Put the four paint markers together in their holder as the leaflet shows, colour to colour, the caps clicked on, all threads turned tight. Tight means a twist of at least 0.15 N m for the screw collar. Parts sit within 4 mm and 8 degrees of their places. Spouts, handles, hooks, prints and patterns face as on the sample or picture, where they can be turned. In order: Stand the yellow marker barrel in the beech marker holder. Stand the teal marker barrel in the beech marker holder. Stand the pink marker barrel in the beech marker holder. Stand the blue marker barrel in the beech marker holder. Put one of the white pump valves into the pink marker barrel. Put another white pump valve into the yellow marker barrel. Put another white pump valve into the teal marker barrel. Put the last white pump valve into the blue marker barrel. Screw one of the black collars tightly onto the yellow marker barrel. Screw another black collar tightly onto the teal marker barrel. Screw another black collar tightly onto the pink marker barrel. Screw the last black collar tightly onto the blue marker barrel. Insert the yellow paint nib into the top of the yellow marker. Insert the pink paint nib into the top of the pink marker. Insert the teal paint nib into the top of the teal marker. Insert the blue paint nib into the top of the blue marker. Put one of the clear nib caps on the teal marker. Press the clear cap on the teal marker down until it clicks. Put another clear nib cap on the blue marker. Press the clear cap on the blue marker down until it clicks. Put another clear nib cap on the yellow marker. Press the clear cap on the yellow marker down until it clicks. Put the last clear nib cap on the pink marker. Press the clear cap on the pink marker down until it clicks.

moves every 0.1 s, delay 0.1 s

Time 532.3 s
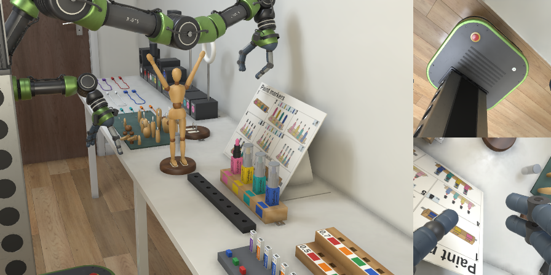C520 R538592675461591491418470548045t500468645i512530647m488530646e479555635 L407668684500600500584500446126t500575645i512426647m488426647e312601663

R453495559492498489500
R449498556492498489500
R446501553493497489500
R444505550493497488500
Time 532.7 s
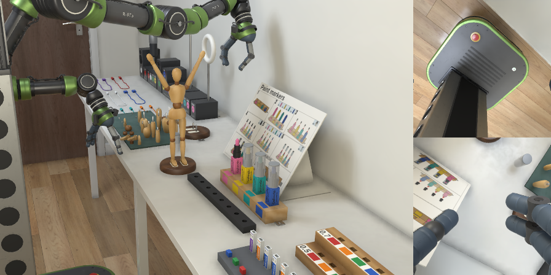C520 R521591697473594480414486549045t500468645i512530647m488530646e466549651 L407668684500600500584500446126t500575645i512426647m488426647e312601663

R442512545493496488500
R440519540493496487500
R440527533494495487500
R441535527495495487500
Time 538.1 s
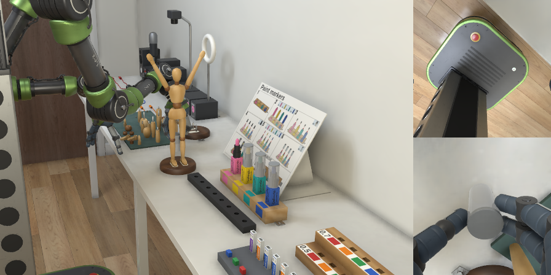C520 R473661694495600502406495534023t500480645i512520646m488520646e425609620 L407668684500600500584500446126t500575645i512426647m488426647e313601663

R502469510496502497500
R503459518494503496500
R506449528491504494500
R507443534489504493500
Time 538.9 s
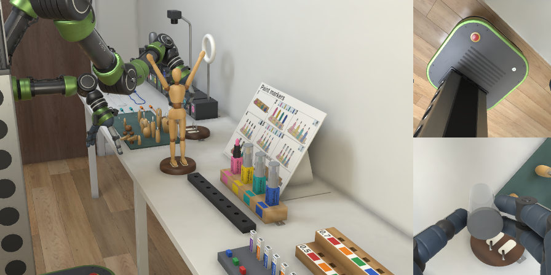C520 R478632709505599484409511540023t500480645i512520646m488520646e430593642 L407668684500600500584500446126t500575645i512426647m488426647e312601663

R530439525490506500500
R536439514494506504500
R543442502498505507500
R549445492502505509500
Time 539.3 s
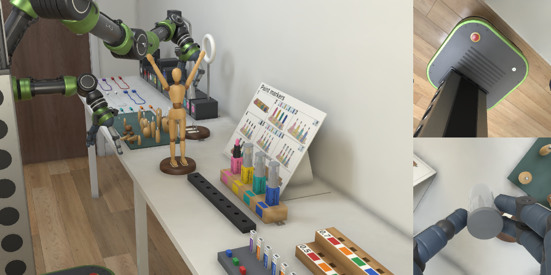C520 R490611718502596473412515546023t500480645i512520646m488520646e440563661 L407668684500600500584500446126t500575645i512426647m488426647e312601663

R552451483504504510500
R555456476506504510500
R556464468506503510500
R557471462506503510500
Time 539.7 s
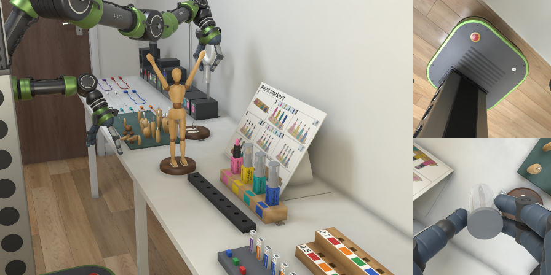C520 R505598713491597477413504550023t500480645i512520646m488520646e450553660 L407668684500600500584500446126t500575645i512426647m488426647e312601663

R557478457506502510500
R556484452506502510500
R553488448507501510500
R550492445507501510500
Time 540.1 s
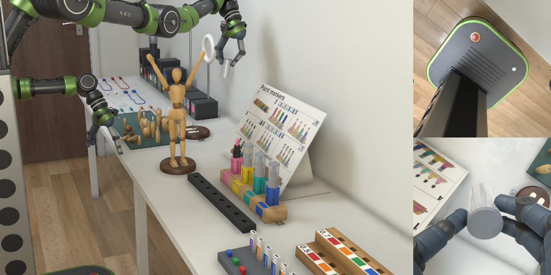C520 R523591700480597484415491552023t500480645i512520646m488520646e463549653 L407668684500600500584500446126t500575645i512426647m488426647e312601663

R546495441508501509500
R543498438508500509500
R536502435509499507500
R529505432510498505500
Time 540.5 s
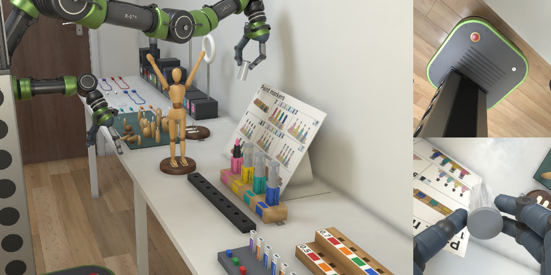C520 R539589679468595493417476550023t500480645i512520646m488520646e477553638 L407668684500600500584500446126t500575645i512426647m488426647e312601663

R517511430510497500500
R505515429509496495500
R492521430506495490500
R482523432504495488500
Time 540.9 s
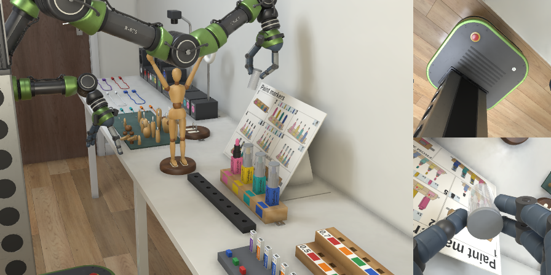C520 R544593659470595502415472545023t500480645i512520646m488520646e479567626 L407668684500600500584500446126t500575645i512426647m488426647e312601663

R475526435502495487500
R470528438500495487500
R468531441499495488500
R468533444499495488500
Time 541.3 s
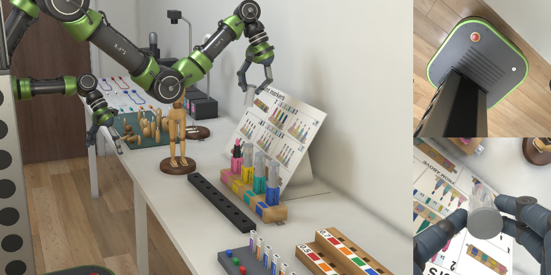C520 R535603636486599503409486539023t500480645i512520646m488520646e464595610 L407668684500600500584500446126t500575645i512426647m488426647e312601663

R471533452499495490500
R475533461499496491500
R483530475
R490525486
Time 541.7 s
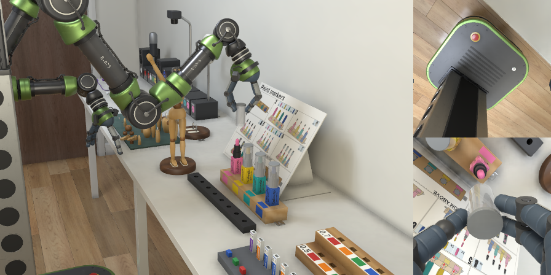C520 R528613623495600502406495535023t500480645i512520646m488520646e452606601 L407668683500600500584500446126t500575645i512426647m488426647e312601663

R496516495
R499508499
hold
hold
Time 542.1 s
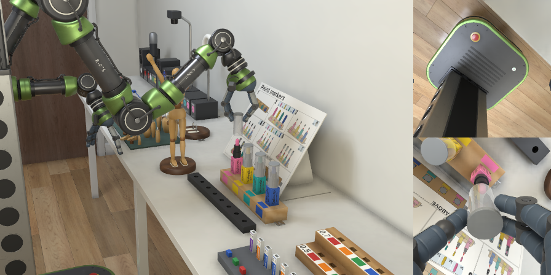C520 R526618621497600501406496534023t500480645i512520646m488520646e446610598 L407668684499600500584500446126t500575645i512426647m488426647e313601663

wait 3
R499500500
R499501500501499501500
R499503500
R499504500502499501500
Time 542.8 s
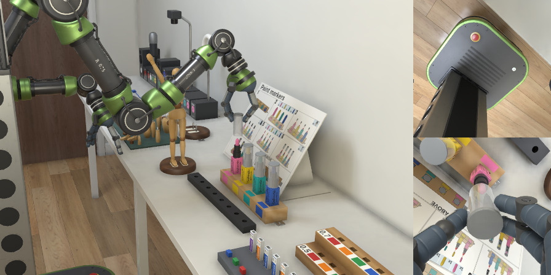C520 R526619621496600501406496534023t500480645i512520646m488520646e446610598 L407668684500600500584500446126t500575645i512426647m488426647e312601663

R499506500
R499507500
R499509500
R499511500
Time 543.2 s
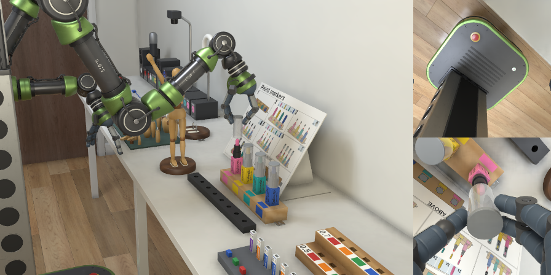C520 R526621621495600503406495533023t500480645i512520646m488520646e445611597 L407668684500600500584500446126t500575645i512426647m488426647e312601663

R499515500
R499517499
R499520499
R499521499
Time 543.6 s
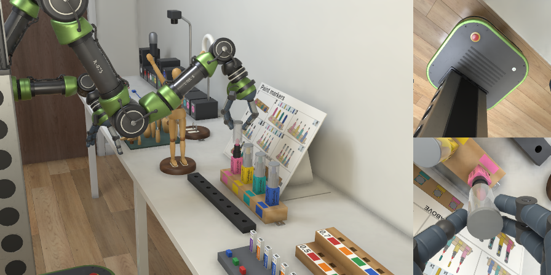C520 R526626621495600503406495533023t500480645i512520646m488520646e444611596 L407668684500600500584500446126t500575645i512426647m488426647e312601663

R499522500
R499521500
R499519500500500500500
R499516500
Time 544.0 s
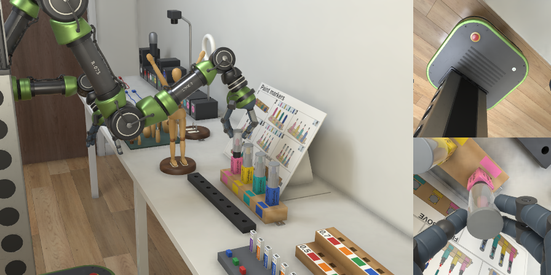C520 R526633621495600503406495533023t500480645i512520646m488520646e441613595 L407668684500600500584500446126t500575645i512426647m488426647e312601663

R499512499
R499508499
R499505499
hold
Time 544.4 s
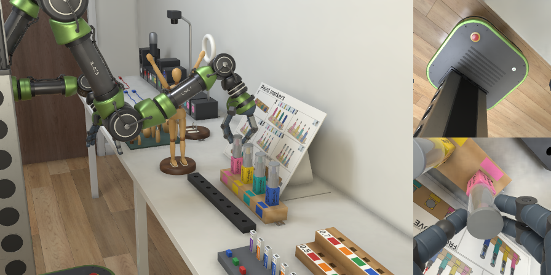C520 R526637621495600503406494533023t500480645i512520646m488520646e439613594 L407668684500600500584500446126t500575645i512426647m488426647e313601663

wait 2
Rt500503499i500497499m500497499
R499500500t500501500i500500501m500500501
Rt500498500i500501500m500501500
Rt500497500i500503500m500503500
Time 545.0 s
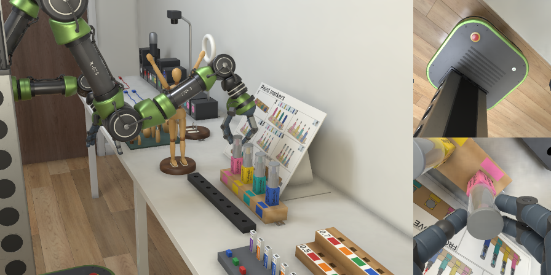C520 R526637621495600503406495533025t500479645i512521647m488521646e439613594 L407668684500600500584500446126t500575645i512426647m488426647e313601663

Rt500496500i500504500m500504500
Rt500495500i500506500m500506500
Rt500495500
hold
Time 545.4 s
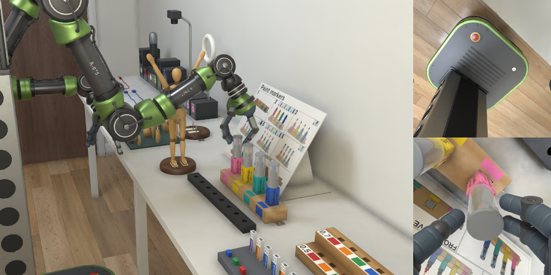C520 R526637621495600503406494533034t500474645i512525646m488525646e439614594 L407668684500600500584500446126t500575645i512426647m488426647e313601663

hold
Ri500501500
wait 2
R499493500
R499487500
R499480500
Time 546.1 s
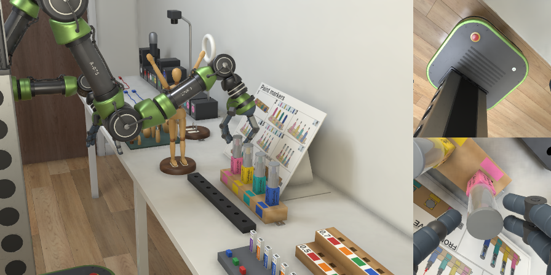C520 R526637621495600503406494533039t500472645i512528646m488527646e439613594 L407668684500600500584500446126t500575645i512426647m488426647e313601663

R498478499
R496478500
R492480501
R487486504500500501500
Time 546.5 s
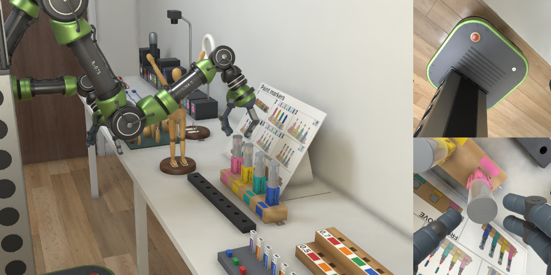C520 R526630622495600503406495533039t500472645i512528646m488527646e441613595 L407668684500600500584500446126t500575645i512426647m488426647e313601663

R482492505
R482498506499500501500
R484501504
R489505503
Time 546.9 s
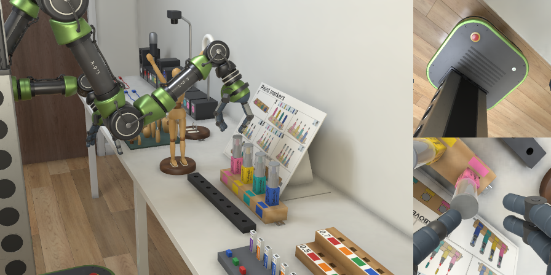C520 R521628623495600502406494533039t500472645i512528646m488527646e440613596 L407668684500600500584500446126t500575645i512426647m488426647e312601663

R493508501
R497511501
R499513500
R499513500
